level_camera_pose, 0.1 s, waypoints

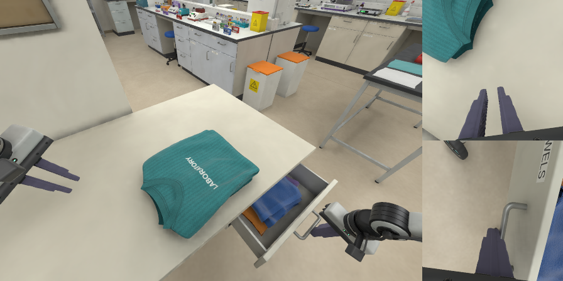R 365 639 171, -13 98 17, -60 -21 77, 0. L -359 370 211, 0 97 26, -26 25 -93, 20. Base. Head 0 46. Camera 1372, 0 72 70, 100 0 0
R591660293487598517440479577000 L410593303500597526474525407020 B500500500 E500500

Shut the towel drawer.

R584660302486597518440477577000 L410593303500596526474525407020 E501501
